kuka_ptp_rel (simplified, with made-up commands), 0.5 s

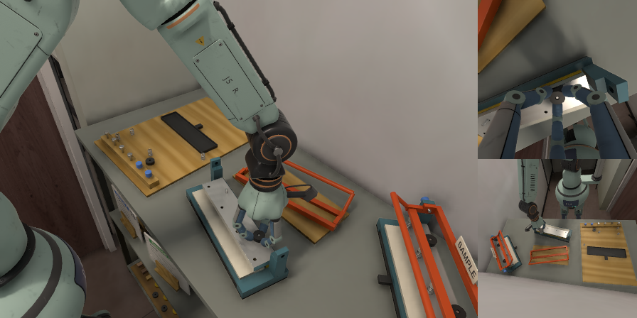R joints 26 32 110 3 33 127, 410 -212 68, -1 -1 -100, -91 -41 2, 19, tips 0 -17 146, 15 8 146, -16 10 146. Torso joints 304. Base. Camera 97 -504 614, 50 59 -63, 77 -63 3

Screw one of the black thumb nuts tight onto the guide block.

PTP_REL {A1 0.07, A2 0.16, A3 -0.30, A4 0.20, A5 0.29, A6 14.00}
GRIP(27.6)
SET_thumb({thumb_x 0.0, thumb_y -13.4, thumb_z 4.9})
SET_index({index_x 16.8, index_y 8.9, index_z 7.0})
SET_middle({middle_x -15.3, middle_y 10.5, middle_z 6.2})
